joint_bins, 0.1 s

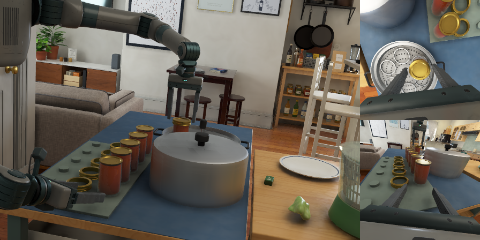R joints 48 32 -66 60 -44 64 -100, 652 -88 41, -5 94 -34, 100 5 -1, 86. L joints 80 70 -92 98 85 -79 -39, 554 508 133, 0 0 -100, -92 -40 0, 86. Torso joints 856. Base. Camera 1390 -833 535, -51 82 -25, 83 55 10

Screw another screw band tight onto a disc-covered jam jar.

128 127 128 126 128 128 127 170 129 124 132 136 128 123 153 172 130 128 128 128
